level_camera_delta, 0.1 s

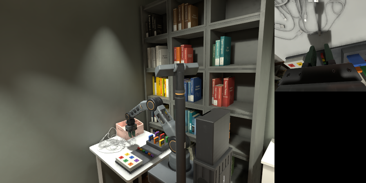R -90 652 1340, 1 100 0, 80 -1 59, 26. Base. Camera 762, -1 18 98, 100 6 0

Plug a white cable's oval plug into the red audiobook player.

R486549515500503501500 B500500500
